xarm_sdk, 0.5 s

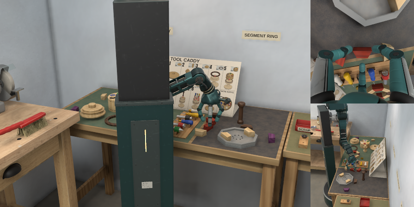R 84 -319 50, 0 0 -100, -32 95 0, 58, tips 0 -37 152, 32 19 153, -32 18 152. Base. Camera -1546 22 760, 94 -4 -35, -5 -100 -2
arm.set_servo_cartesian([83.9, -319.2, 49.9, 179.9, 0.0, -161.4])
arm.set_gripper_position(331)
arm.move_thumb(0.0, -37.3, 152.3)
arm.move_index(32.2, 18.6, 152.7)
arm.move_middle(-31.9, 18.4, 152.2)
base.move(0.0, 0.0, 0.0)

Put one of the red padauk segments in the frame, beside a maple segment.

arm.set_servo_cartesian([83.9, -319.3, 27.6, 179.9, 0.0, -161.7])
arm.set_gripper_position(279)
arm.move_thumb(0.0, -34.0, 152.8)
arm.move_index(28.9, 16.1, 152.5)
arm.move_middle(-28.4, 16.4, 152.8)
